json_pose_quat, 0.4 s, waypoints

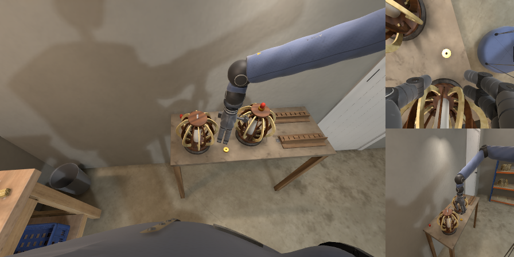R 629 -90 178, 0 1 -100, -98 18 0, 56, tips 0 -44 177, 15 34 178, -15 35 178. Base. Head 8 53. Camera 131 4 865, 60 9 -80, 14 -99 0
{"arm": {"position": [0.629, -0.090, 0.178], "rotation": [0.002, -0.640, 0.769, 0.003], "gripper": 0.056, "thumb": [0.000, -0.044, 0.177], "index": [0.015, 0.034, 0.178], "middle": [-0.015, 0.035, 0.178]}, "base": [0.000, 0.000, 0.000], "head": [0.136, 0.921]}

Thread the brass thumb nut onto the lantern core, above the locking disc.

{"arm": {"position": [0.634, -0.124, 0.070], "rotation": [0.003, -0.670, 0.742, 0.001], "gripper": 0.044, "thumb": [0.000, -0.034, 0.177], "index": [0.015, 0.032, 0.178], "middle": [-0.015, 0.032, 0.178]}, "base": [0.000, 0.000, -0.001]}
